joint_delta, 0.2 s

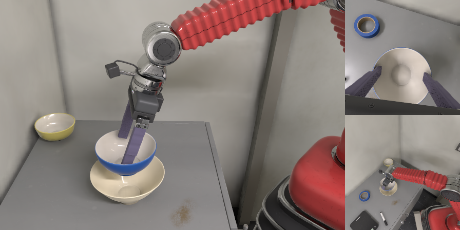R joints -54 31 82 0 49 0, 443 569 161, 19 25 -95, 81 -59 1, 113. Camera -58 963 626, 57 -64 -51, -73 -68 3

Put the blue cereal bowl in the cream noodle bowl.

R500505512500482501515
